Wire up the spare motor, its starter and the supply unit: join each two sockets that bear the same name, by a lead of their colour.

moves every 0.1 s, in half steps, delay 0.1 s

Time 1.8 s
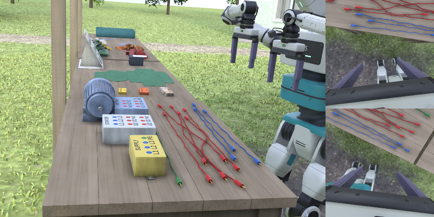C517 R601574694500600500455500589128e594519768 L627579616500600500454500589128e673524558

hold
B504500499
B514500495
B528500490
B541499485
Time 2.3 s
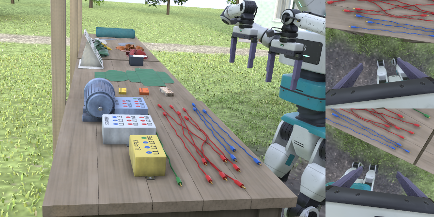C517 R597574693499600500456500590128e591519767 L621579614500600500456500590128e666524555

B551499482
B558499479
B561499478
B561499478
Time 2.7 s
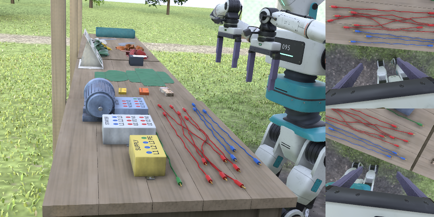C517 R575574688500600500462500592128e574519762 L595579608500600500461500592128e636524547

B558499479
B551499481
B541499485
B529499489
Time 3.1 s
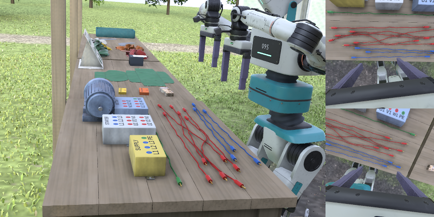C517 R555574685500600500467500594128e558519759 L570579604500600500467500594128e608524541

B515500494
hold
hold
hold
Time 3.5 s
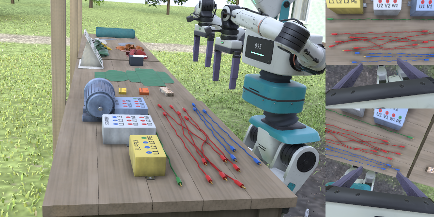C517 R553574685500600500468500595128e556519759 L567579604500600500468500595128e603524540

hold
hold
hold
hold
R501506478485518493460 L494506494498504501460
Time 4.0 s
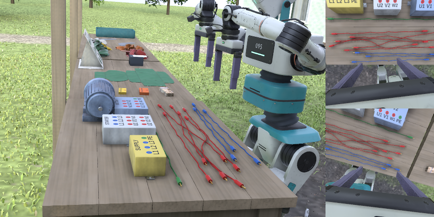C517 R552574685500600500468500595128e556519759 L567579604500600500468500595128e604524540

R502510457471536483460 L488512489497510499460
R501508449465544479460 L485514486497512499460
R498502446465544479500 L485516486496512499500
R494492443464544477460 L485514486496512499460
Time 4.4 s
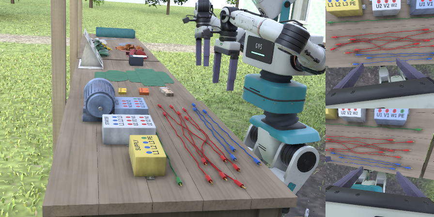C517 R552575675510596475499526597092e557526764 L563582601500600498475502597090e603526540

R490486442465542474460 L485514486496512499460
R484480442465542474460 L485516486496512499460
R482474443465540472469e513520519 L486516484496512499460
R478466444464540470500e512518515 L488514483496512499500
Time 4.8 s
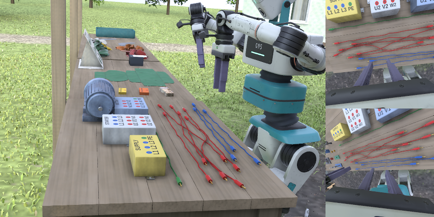C517 R549571662515583447535546582022e560531768 L560585598501600495484505599024e601528540

R472460446466538470500e509516514 L488514483496512499500
R470456451465536468500e508518512 L486516484496512499500
R467450454465536466500e508518512 L486518484496512499500
R462446458464534464500e505518507 L488516483496512499500
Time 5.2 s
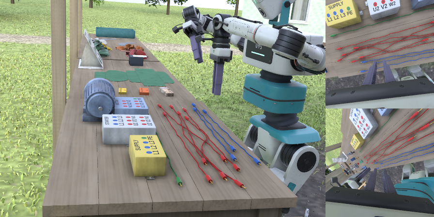C517 R543563652515565426563551558022e561534771 L558588595501600492492508599023e601530540

R461442461464532464500e505514507 L487516481495512498500
R456438465463530462500 L486516479495512498500
R453436470463528460500 L486516479495514498500
R451434477463526460500 L488518479495514498500
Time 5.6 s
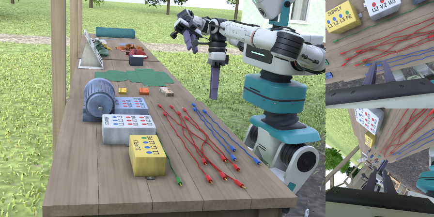C517 R534550644510539408587541527022e561538771 L555592591502599488502512599023e600532540

R449432482463524460500 L488518479495514498500
R447432489463522460500 L488518479493514498500
R444432492462520458500 L488518479493514498500
R444434499460518459500 L490518478494514496500
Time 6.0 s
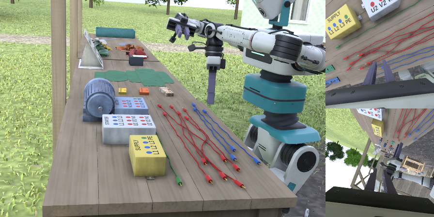C517 R523535641501510400599516502022e560541771 L552596586502599483513516598023e599533540

R439436502460516459500 L489518476494514496500
R435440508459516457500 L489516474492516496500
R429448515461518456500 L489516474492516496500
R417474517467522454500 L491518475494514496500
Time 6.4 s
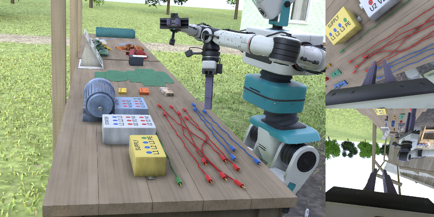C517 R509522642487482403598483490022e558548769 L550599581503598478525520595023e599535541

R405500514475524454500 L491518474494516496500
R398530513486528450500 L491516474494516494500
R400552512492528448500 L493516473492516494500
R405566513494528447500 L494516472492516494500
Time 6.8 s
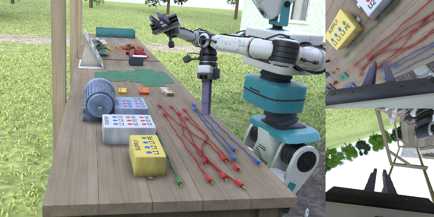C517 R488524645461477411582447477022e555554766 L548603575504596473536523590023e598537541

R411576512494530447500 L494514470492516494500
R420584514496530448500e484544474 L493514469493516492500
R434596511498528448500e484540472 L494514470493516492500
R461616499504520446500 L494514470493516492500
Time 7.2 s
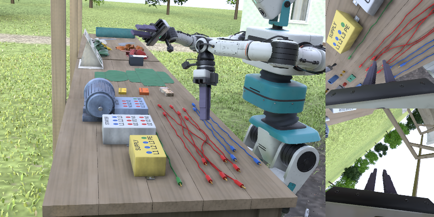C517 R470542648437494423549420466022e552562761 L546607569506594467548526584023e598538541

R490628484510510444500 L496512470491516493500e497496503
R516634473513502442500 L496510472491516493500
R532634472515500442500 L496510472493516492500
R544634476518502443500 L496510470493516492500
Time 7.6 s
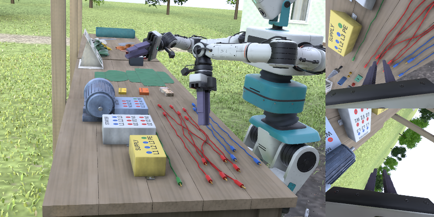C517 R469570644436527428509410458022e548561757 L545609562507592461560527575023e598538541

R554630479520502444500 L498510469492516490500
R562622484523504445500 L498510471492516490500
R568608493526506446500 L498508469492516490500
R571578502530510447500 L499508466492516488500
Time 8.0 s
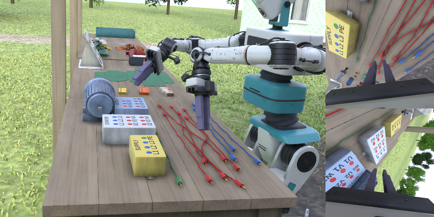C517 R481597640454561436471421445022e544562750 L544611556509589455570527566023e597539541

R574546512533512450500 L499508466492518488500
R575524520537514455500 L499510468492518488500
R572518530543518459500 L501510466492516488500
R567536538547522466500e475468441 L501508466492516488500
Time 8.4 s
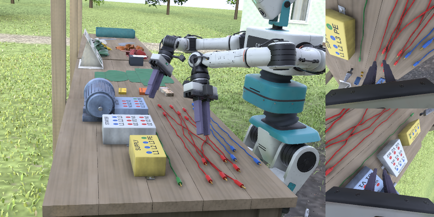C517 R497607643475588459442453434022e538557740 L544613549510585448581523554023e597540541

R563556546549524472500 L501508466492516488500
R552550550550526478500 L499510468491516486500
R543536550552526486500 L501512468491516486500
R533532550553526494500 L501516468493516486500
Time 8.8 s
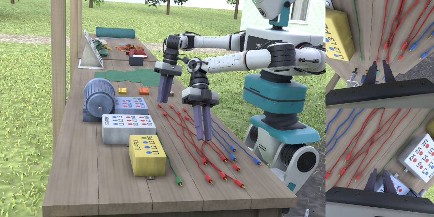C517 R511617654491600502422494438022e534554726 L544616540512580441590517541023e597541541

R526538548554528502500 L502522465493516486500
R517536543552528509500e493484415 L501524468493516486500e495504504
R510530535552528515500e499462407 L502524470493516486500
R502518525548528521500e506460396 L503522471493514486500
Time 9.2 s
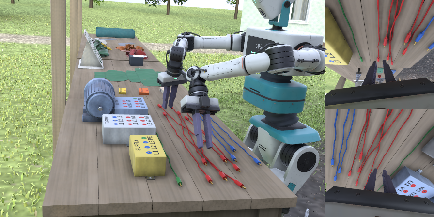C517 R515624663491592537412510454022e533550708 L545620534513575435595510531023e596542542

R502510516545528526500e517468392 L503522473493514486500e497504503
R501502508538524529500e523476398 L500518477493512487500e495512504
R501494502530518525500e524492419 L502514480495510491500
R500492500516510516500 L500508489496506495500
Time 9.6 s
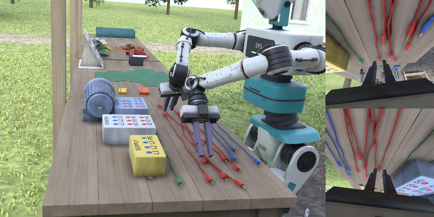C517 R515625666485571569403502477022e537545687 L545625528514570430598501520023e595544543

L501502496
hold
hold
hold
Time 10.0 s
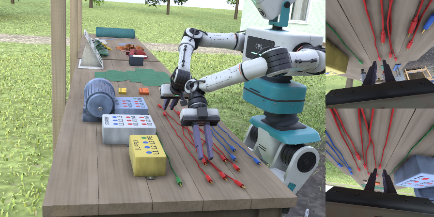C517 R516625666484569570402500478022e538546685 L545625527514569429598500519023e595545543

hold
R491518518500502500500 L501518478500498500500
R482536538500504500500 L504536456500496500500
R482544551 L510544444
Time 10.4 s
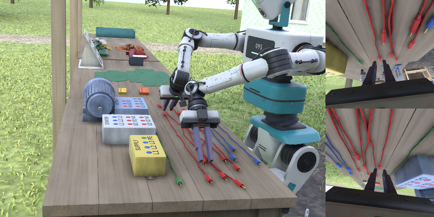C517 R514629670485569570402500479022e537548688 L546629523515569430598500521023e595547542

R486540552 L511540447
R491528535 L507526466
R492516513 L504514486
R494514502 L501514497
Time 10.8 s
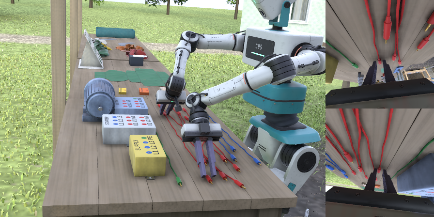C517 R512635677485570570402500480022e535550693 L547635515515569430598500521023e597550540

R498516501e502506493 L500518500
R500512500e502502493 L498512501
R500510500499500498500
hold
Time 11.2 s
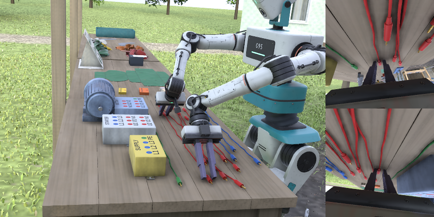C517 R511636677485569571402500480022e535551692 L547636515515569429598500522023e597551541

hold
hold
R500512500499500498478 L500512500503500501477
hold
hold
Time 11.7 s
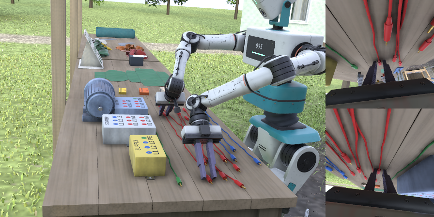C517 R511636677485569571402500480012e536551692 L547636515515569429598501522023e597551541

hold
hold
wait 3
R501498497 L493490505
R502484493 L493468511
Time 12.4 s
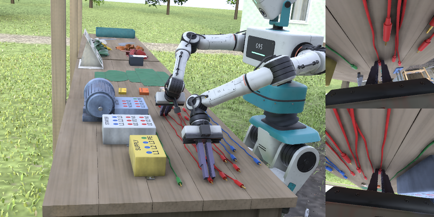C517 R511636677485569571402500480012e535551692 L548636515516569429598500522011e597551540

R503464490496502501500 L493442517505498502500e509462495
R504452488493504505500 L492428526509494507500e512456492
R502444482483510506500 L486418537514488514500e518454490
R497438480472518510500 L479414548521482522500e516450492
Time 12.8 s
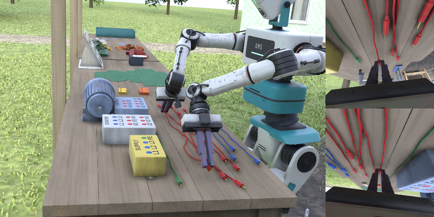C517 R512628675486572568402498482011e535544696 L546623520514573433597504524011e600542538

R489432476463524515500 L466416565529478528500e513458495
R484428474455526518500 L454424580532476531500e508470499
R475430471454528519500 L445440590535474532500e496478508
R466436470451530517500 L437452599535474534500e491482512
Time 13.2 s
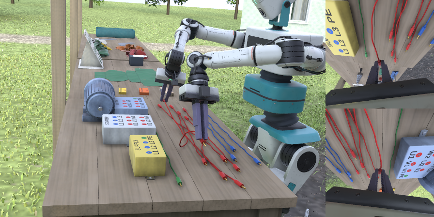C517 R508611669486589543402481506011e534532711 L536604538504590456587518545011e601534538

R457442469451530517500 L432464603534474537500
R450444467452528519500 L430468601534474537500
R444452467452528519500 L432472601535476534500
R440458468452528519500 L432474601535476534500
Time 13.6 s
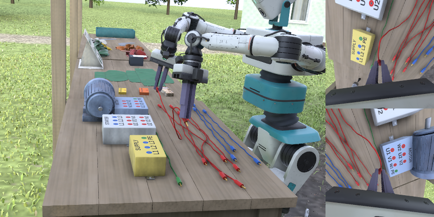C517 R499601662480597516408476532011e536529725 L523598557488597477573524564011e598534541

R436462470452530519500e510500552 L431474605536474536500e489502510
R435464468452530519500 L431470605534474537500
R433470467452528521500 L432468603534476537500
R431480467452528521500 L432474601536476536500
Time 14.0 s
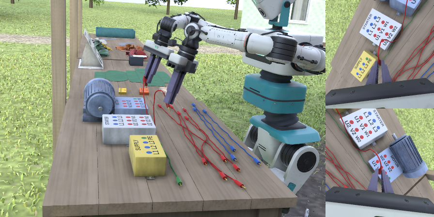C517 R485592656466593487422480559011e538531734 L508591580466594498553521582011e595535543

R431498467452528519500 L430482601536474536500e485516512
R436520470452528519500 L430490601534474537500
R452544479459524517500 L439520592530478532500
R472560487471516513500 L450550575526482527500
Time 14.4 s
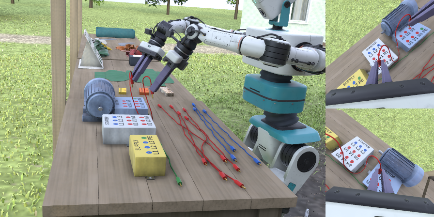C517 R471593649448578466439494579011e539539740 L494588602442580512531509594011e591540548

R487562492484508508500e501532510 L468570547519488519500
R497554497493504505500e501508502 L485576524510494511500e494548506
R499542498e497520499 L496570508e500534500
R502536499 L501556502
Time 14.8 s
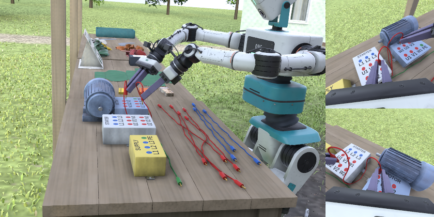C517 R468605648442571461444500583011e539545741 L488603611432571516523500597011e589551549

R501530502 L500544500
R500518500 L499530498
R500510500 L501514497
hold
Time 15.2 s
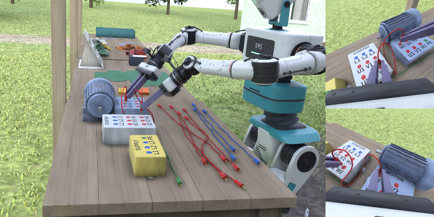C517 R468611648442571461444500583011e538548741 L488611611432571516523501597011e589554550

L500500500
hold
hold
L500500500
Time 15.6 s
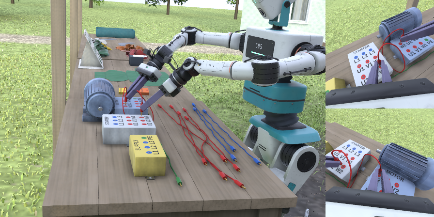C517 R468611648442571461444500583011e538548741 L488611611432571516523501597011e589554550

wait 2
R500498500 L502502499
R498496501498500501500 L502504499503500501500
R498500501 L502506499
R500508500 L500508500
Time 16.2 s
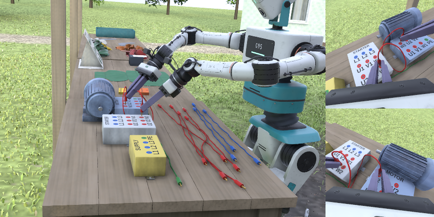C517 R468611648442571460444500583011e538548741 L488612611431571517523500597011e589555549

R500512500 L500512500
R500514500 L500514500
R500514500 L500514500
R500514500 L500514500
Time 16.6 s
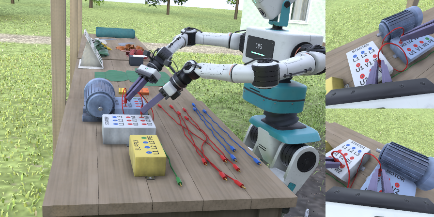C517 R468613648442571460444500583011e538549741 L488614611431571517523500597011e589557549

R500510500
R500508500500500500500
hold
hold
